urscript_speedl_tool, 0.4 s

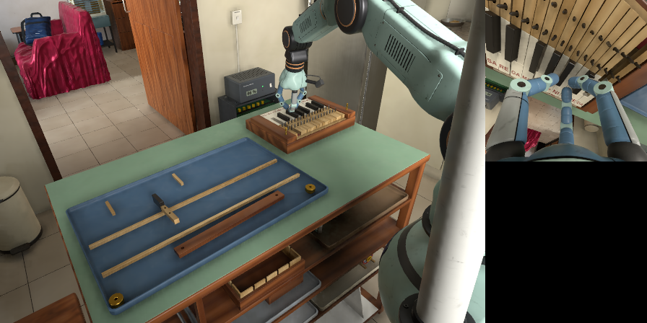R 141 509 1115, -4 98 17, -83 6 -55, 15, tips 0 -22 146, 10 7 145, -10 7 144. Base. Camera 1415, -3 55 84, 100 5 0

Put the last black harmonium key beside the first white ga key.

speedl(in_tool([0.031, 0.195, -0.078, -0.03, 0.09, 0.00]), a=5)
rq_move(198)
set_thumb([0.000, 0.004, 0.001])
set_index([0.011, 0.006, 0.001])
set_middle([-0.010, 0.005, 0.002])
set_base([0.000, 0.000, 0.000])
